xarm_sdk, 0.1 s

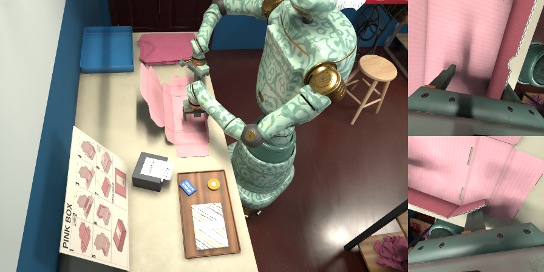R 394 -208 35, 2 17 -99, 39 -91 -15, 0. L 443 -13 20, -11 -18 -98, -99 14 8, 89. Base. Camera 745 896 1123, -22 -57 -79, -97 24 10
right.set_servo_cartesian([393.6, -207.7, 34.7, -171.5, -5.1, 22.6])
right.set_gripper_position(0)
left.set_servo_cartesian([443.1, -12.7, 20.1, 175.2, -11.0, -96.9])
left.set_gripper_position(688)
base.move(0.0, 0.0, 0.0)

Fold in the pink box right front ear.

right.set_servo_cartesian([418.6, -182.8, 34.3, -171.5, -5.3, 22.6])
left.set_servo_cartesian([442.9, -12.2, 9.9, 173.3, -11.0, -96.7])
left.set_gripper_position(698)
base.move(0.0, 0.2, 0.0)
